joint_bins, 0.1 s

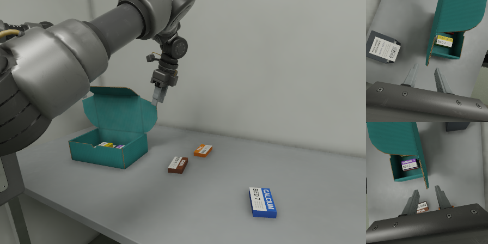R joints 120 19 -132 67 -47 50 -117, 663 -190 218, 2 37 -93, 100 -3 1, 40. L joints 116 16 -129 56 -57 54 -131, 676 191 220, 0 -37 -93, -100 3 -2, 40. Torso joints 636. Base. Camera -129 -592 403, 89 34 -29, 35 -94 -4

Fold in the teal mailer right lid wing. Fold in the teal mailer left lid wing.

125 129 131 132 130 122 130 93 125 130 132 134 130 119 131 92 128 128 128 128
